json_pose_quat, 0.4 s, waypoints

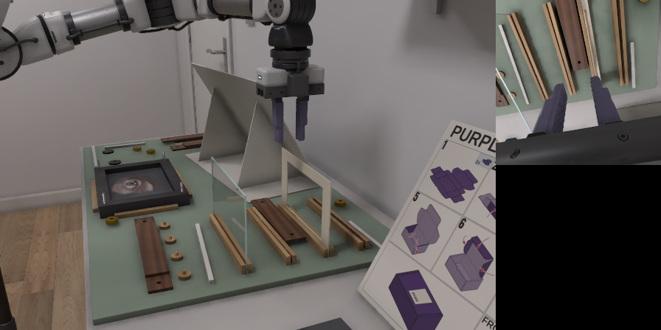R 750 -293 211, -2 0 -100, 100 1 -2, 30. Base. Camera 421 -1123 456, 27 91 -32, 95 -30 -4
{"arm": {"position": [0.750, -0.293, 0.211], "rotation": [0.008, -0.703, -0.711, 0.006], "gripper": 0.030}, "base": [0.000, 0.000, 0.000]}

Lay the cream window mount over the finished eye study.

{"arm": {"position": [0.776, -0.293, 0.176]}}
